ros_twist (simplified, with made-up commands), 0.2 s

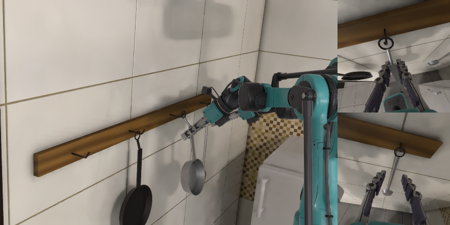R 444 -542 1502, 86 -14 -50, -16 -99 0, 48. L 489 -303 1508, 67 -12 -73, -17 -99 0, 18. Camera 103 1008 1949, 32 -91 -26, -93 -35 8

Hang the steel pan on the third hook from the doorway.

right_twist: {linear: {x: 0.000, y: 0.000, z: 0.000}, angular: {x: 0.00, y: 0.00, z: 0.00}}
right_gripper: {position: 0.048}
left_twist: {linear: {x: 0.054, y: -0.009, z: -0.032}, angular: {x: -0.04, y: -0.17, z: 0.00}}
left_gripper: {position: 0.000}
